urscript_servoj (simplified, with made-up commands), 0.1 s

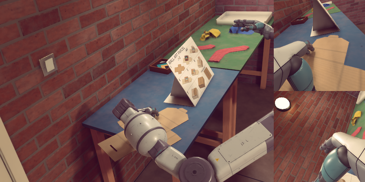R joints 59 24 3 139 27 -61 107, 703 -198 345, 60 79 14, 79 -61 -1, 119, tips 21 -14 152, 30 130 154, 6 130 155. L joints 64 64 -16 87 105 -84 -36, 681 487 1, -21 -24 -95, -66 75 -4, 119, tips 21 45 129, 30 -160 131, 6 -161 131. Torso joints 286. Base. Camera -264 1124 847, 75 -46 -47, -57 -81 -13
right: servoj([1.0227, 0.4149, 0.0572, 2.4245, 0.4767, -1.0599, 1.8632])
right: rq_move(0)
right: set_thumb([0.021, -0.014, 0.152])
right: set_index([0.030, 0.130, 0.154])
right: set_middle([0.006, 0.130, 0.155])
left: servoj([1.1175, 1.1205, -0.2757, 1.5161, 1.8332, -1.4591, -0.6309])
left: rq_move(0)
left: set_thumb([0.021, 0.045, 0.129])
left: set_index([0.030, -0.160, 0.131])
left: set_middle([0.006, -0.161, 0.131])
set_torso([0.286])
set_base([0.000, 0.000, 0.0000])

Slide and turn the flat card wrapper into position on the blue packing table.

right: servoj([1.0223, 0.4147, 0.0564, 2.4234, 0.4767, -1.0587, 1.8625])
left: servoj([1.1741, 1.0931, -0.3198, 1.4964, 1.8361, -1.5676, -0.7567])
left: set_thumb([0.019, 0.043, 0.130])
left: set_index([0.030, -0.160, 0.130])
left: set_middle([0.006, -0.157, 0.133])
set_base([0.000, 0.000, -0.0001])
